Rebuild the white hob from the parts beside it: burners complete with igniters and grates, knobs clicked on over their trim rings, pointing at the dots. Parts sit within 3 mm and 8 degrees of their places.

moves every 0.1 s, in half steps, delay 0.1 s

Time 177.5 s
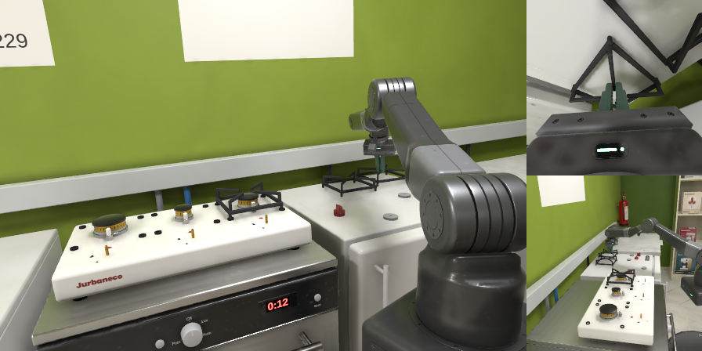C513 R608574577517593531412500547006e578503469

R453392462
R434394447501498498500
R423408438
R415420432500498500500
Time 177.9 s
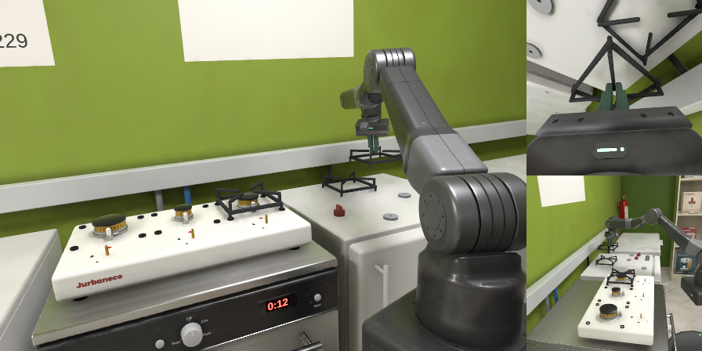C513 R595553567517593532412500547006e571483458

R410428429
R407436428
R404442425500498500500
R402448423
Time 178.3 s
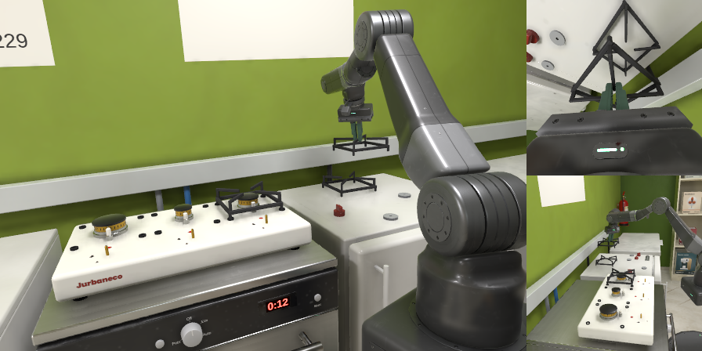C513 R575540553517593532411500546006e563467443

R399452422
R399456422
R398460420500498500500
R398464420
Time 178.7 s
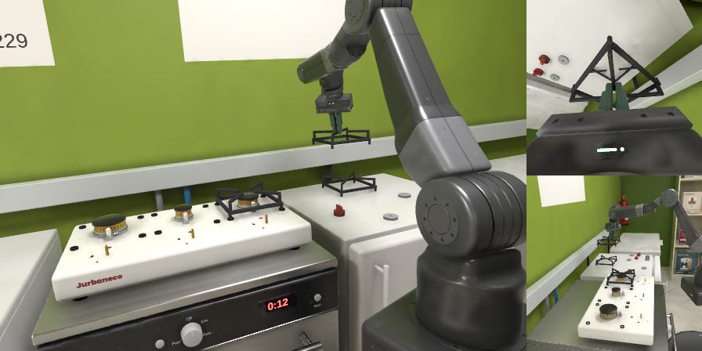C513 R554531537517593532411500545006e556457428

R397466421
R397470421502498501500
R396474419
R396476419500498500500
